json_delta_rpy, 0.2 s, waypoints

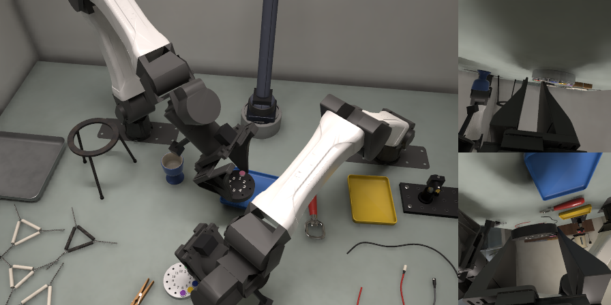R 264 -33 108, 25 71 -66, -95 33 -1, 69. L 411 -88 24, -37 -71 -60, 89 -46 0, 22. Camera 734 20 769, -63 -9 -77, -13 99 -1

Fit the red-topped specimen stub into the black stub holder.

{"right": {"position": {"x": 0.1, "y": 0.0, "z": 0.0}, "rotation": {"roll": 0.1, "pitch": 0.0, "yaw": 0.0}, "grip": 0.79}, "left": {"position": {"x": -1.3, "y": -0.9, "z": -0.1}, "rotation": {"roll": -0.5, "pitch": 0.3, "yaw": -0.1}}}
